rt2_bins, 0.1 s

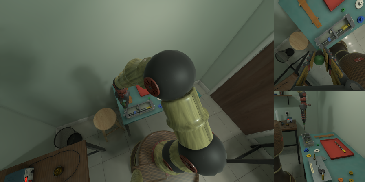R 434 226 987, 0 0 -100, -38 -92 0, 31. Base. Camera 45 184 1745, 55 -8 -83, -15 -99 0

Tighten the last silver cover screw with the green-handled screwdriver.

0 128 129 128 128 127 161 252 128 128 128
